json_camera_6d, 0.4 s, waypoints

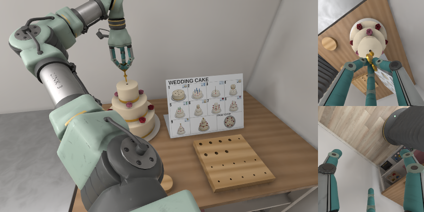R 461 379 -82, 0 80 60, -34 -57 75, 142, tips 0 -82 147, 71 41 147, -71 41 147. L -150 -172 647, 0 75 66, -16 -65 75, 2, tips 0 11 146, 6 -4 146, -7 -4 146. Base. Head 70 37. Camera 612, 0 -80 -60
{"right": {"position": [0.461, 0.379, -0.082], "rotation": [-0.940, 0.206, -0.271, -0.340, -0.567, 0.750], "gripper": 0.142, "thumb": [0.000, -0.082, 0.147], "index": [0.071, 0.041, 0.147], "middle": [-0.071, 0.041, 0.147]}, "left": {"position": [-0.150, -0.172, 0.647], "rotation": [-0.987, 0.106, -0.119, -0.160, -0.648, 0.745], "gripper": 0.002, "thumb": [0.000, 0.011, 0.146], "index": [0.006, -0.004, 0.146], "middle": [-0.007, -0.004, 0.146]}, "base": [0.000, 0.000, 0.000], "head": [1.223, 0.645]}

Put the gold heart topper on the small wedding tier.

{"right": {"position": [0.461, 0.380, -0.082], "rotation": [-0.940, 0.206, -0.271, -0.340, -0.569, 0.749], "gripper": 0.142, "thumb": [0.000, -0.082, 0.147], "index": [0.071, 0.041, 0.147], "middle": [-0.071, 0.041, 0.147]}, "left": {"position": [-0.149, -0.170, 0.644], "rotation": [-0.987, 0.107, -0.120, -0.160, -0.647, 0.745], "gripper": 0.000, "thumb": [0.000, 0.002, 0.141], "index": [0.001, 0.004, 0.142], "middle": [-0.002, 0.003, 0.142]}, "base": [0.000, 0.000, 0.000], "head": [1.221, 0.646]}
